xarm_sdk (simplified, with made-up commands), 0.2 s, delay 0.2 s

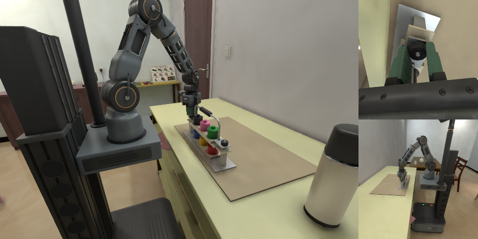R 403 129 888, 1 -3 -100, 88 47 0, 26. Base. Camera 90 -632 1181, 28 89 -37, 95 -31 -4
arm.set_servo_cartesian([402.7, 128.9, 888.5, -179.8, 1.8, 117.9])
arm.set_gripper_position(232)
base.move(0.0, 0.0, 0.0)

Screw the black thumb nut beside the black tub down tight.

arm.set_servo_cartesian([402.1, 128.7, 888.3, -179.9, 1.9, 65.4])
arm.set_gripper_position(195)
